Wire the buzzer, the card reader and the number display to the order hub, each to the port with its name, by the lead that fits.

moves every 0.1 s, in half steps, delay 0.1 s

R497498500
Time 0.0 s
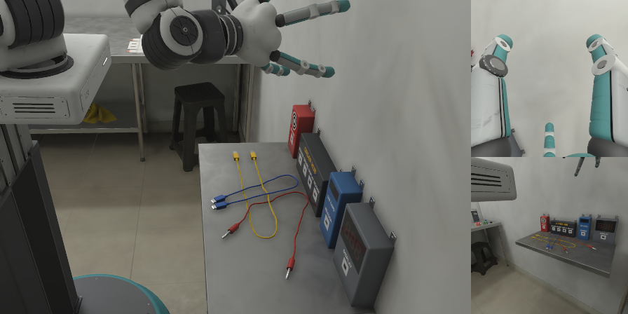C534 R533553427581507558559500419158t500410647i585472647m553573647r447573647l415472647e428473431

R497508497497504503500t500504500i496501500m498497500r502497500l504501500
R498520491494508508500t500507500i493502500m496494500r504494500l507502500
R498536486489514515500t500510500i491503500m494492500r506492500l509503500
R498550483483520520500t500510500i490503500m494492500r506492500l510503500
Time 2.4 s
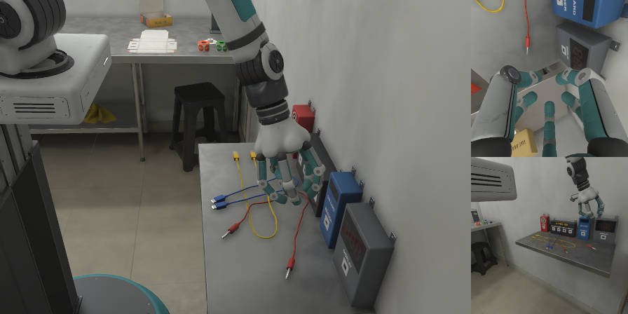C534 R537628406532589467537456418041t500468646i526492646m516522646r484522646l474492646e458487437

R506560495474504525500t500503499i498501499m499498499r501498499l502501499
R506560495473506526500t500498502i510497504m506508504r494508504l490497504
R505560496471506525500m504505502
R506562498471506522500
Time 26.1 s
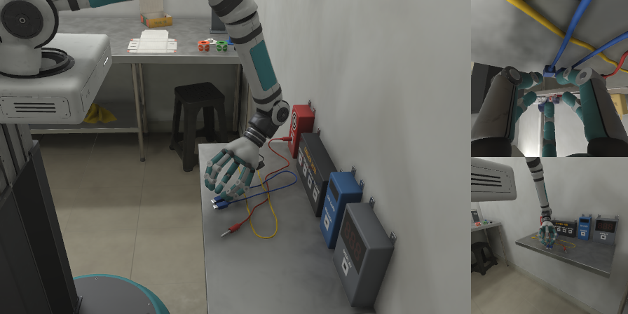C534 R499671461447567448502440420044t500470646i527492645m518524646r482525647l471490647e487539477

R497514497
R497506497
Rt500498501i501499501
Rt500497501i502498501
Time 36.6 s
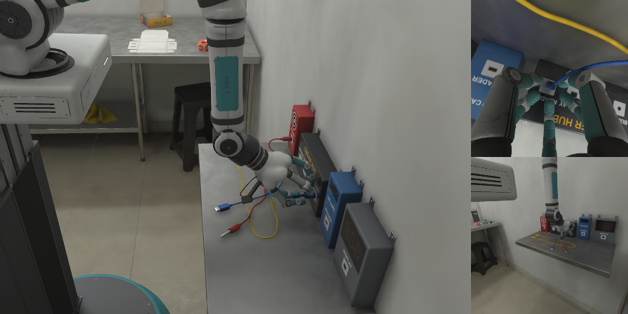C534 R553664456579561505529457585039t500471646i527494646m516522646r484521646l476491646e487525452

Ri501497501
R493492498500504500500t500499500i502497500m501502500r499502500l498500500
R487480498502510499500
R485472497503520500500i503498500
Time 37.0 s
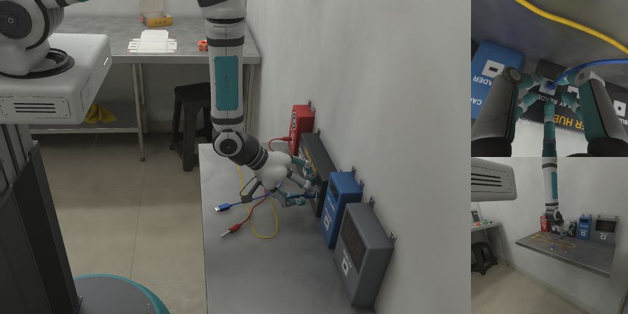C534 R552663456579562504530457585042t500471646i528491647m517523646r483523646l472491646e487524452

R482474497503528500500
R483480499503534500500i500500501
R483484499503536500500i499501500
R483486499503536500500
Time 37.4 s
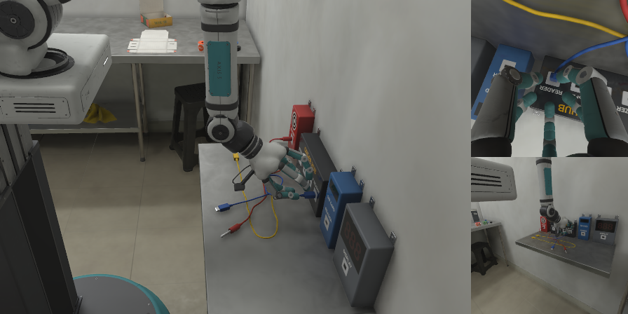C534 R548658455578562487548455575044t500470646i530489647m517524646r482524646l471491646e483518462

R482488497504538499500
R482490497504538499500l500500501
R482492497504536499500
R482492497504536499500
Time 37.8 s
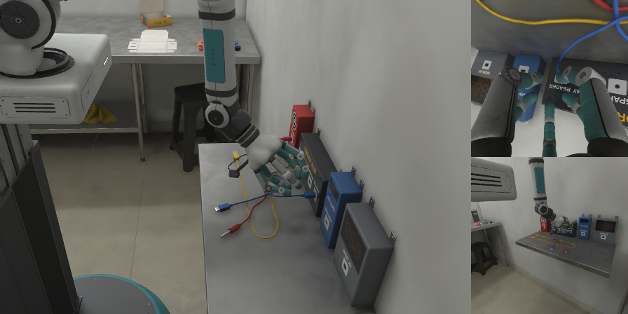C534 R545656454573562470565453559044t500470646i529490647m517524646r482524646l471491646e481517468

R479492497503536500500
R476494497503536500500
R476496497504536499500
R475496495503536497500
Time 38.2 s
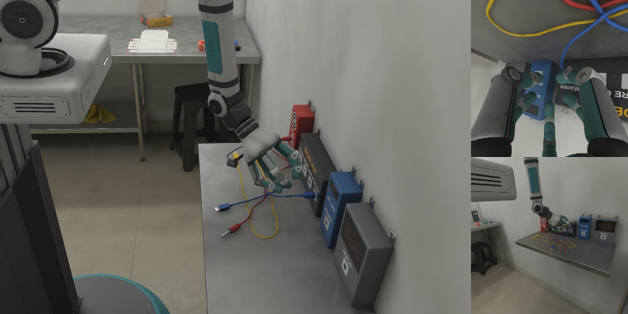C534 R540655454561563452579450535044t500470646i529490647m517524646r482524646l471491647e478516476

R473498497503536497500
R473498497504536499500
R472498495503538500500
R473498497503538497500
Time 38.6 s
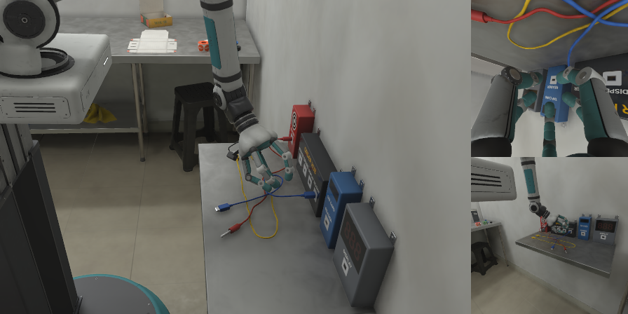C534 R534655453549564440585449514044t500470646i529490647m517524646r482524646l471491647e477517479

R472500498503536497500
R470498496503536497500
R473498497502536496500
R473498497500536497500
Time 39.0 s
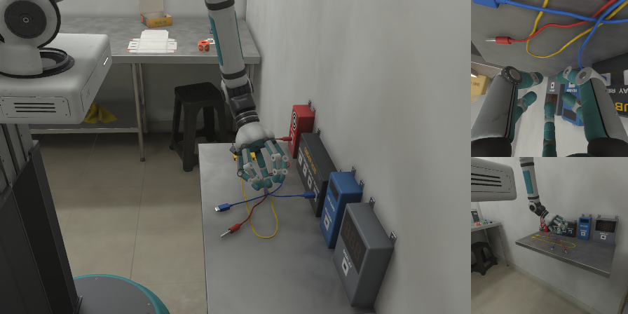C534 R527655453529564429583447486044t500470646i529490647m517524646r482524646l471491647e477519482

R472498498502536499500
R470498496503536497500
R472498495502536496500
R473498497502536496500
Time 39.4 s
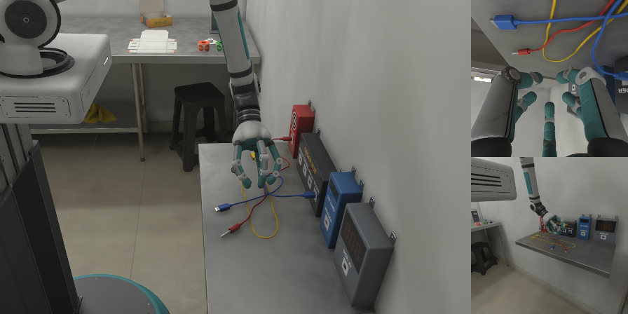C534 R521655452512565425577446466044t500470646i529490647m517524646r482524646l471491647e478520482

R473498499500536497500
R475498498500536497500
R473500497502536496500
R476500497502536496500
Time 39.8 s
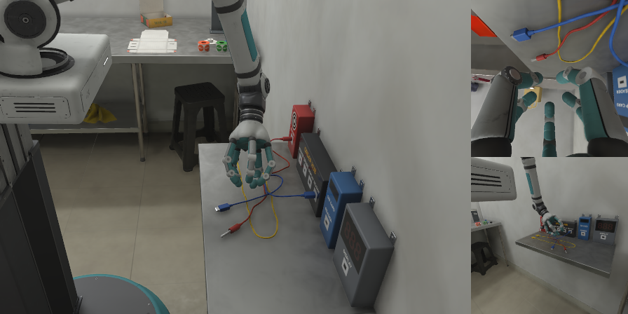C534 R515655452493565424563444446044t500470646i529490647m517524646r482524646l471491647e479522481

R476502497500536497500
R477502498500536497500
R479504497500536497500
R480508496500536497500
